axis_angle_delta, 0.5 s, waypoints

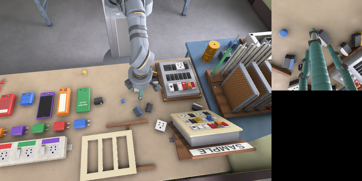R 666 36 25, -12 0 -99, -99 0 12, 67. Base. Camera 1080 -36 773, -49 7 -87, 13 99 1

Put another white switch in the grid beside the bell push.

position: 0.1 0.0 -0.4; rotation: -0.04 0.06 -1.00 0.2
base: 0.0 0.0 0.0
